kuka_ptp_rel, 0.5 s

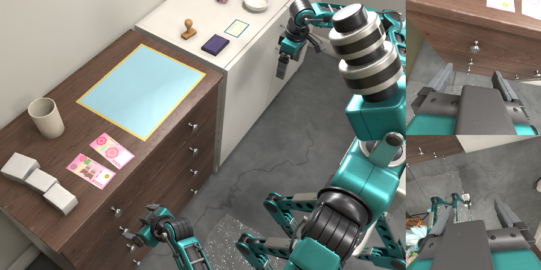R joints 83 69 -69 114 -87 104 -135, 393 -313 248, 0 0 -100, 0 -100 0, 94. L joints 3 57 -15 115 31 -56 35, 491 350 91, 71 0 -71, 0 -100 0, 94. Torso joints 49. Camera 97 613 1128, 33 -49 -81, -82 -58 1

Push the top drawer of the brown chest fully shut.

END
